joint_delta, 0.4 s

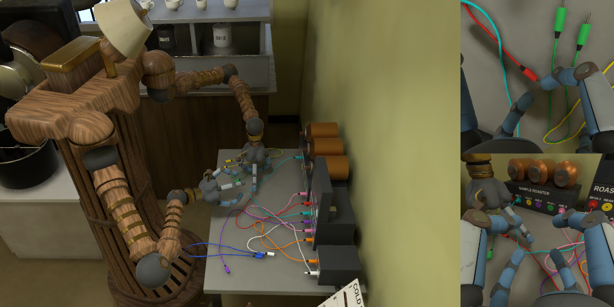R joints 44 69 -137 140 -43 -64 -129, 479 81 149, 69 70 -18, 41 -59 -69, 76, tips 0 -48 179, 48 0 179, 0 48 179, -48 0 179. L joints 72 78 -109 128 68 -83 74, 500 309 33, 0 0 -100, -97 -25 0, 22, tips 0 21 163, 146 0 158, 0 -21 163, -146 0 158. Torso joints 351. Base. Camera 882 -1048 1328, -27 72 -64, 95 32 -5

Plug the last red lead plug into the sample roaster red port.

R500500499500499500500501t500500500i501500500m500501500r500500500 L496487475487476516498501t500500500i501500500m500500500r500500500 B500500500
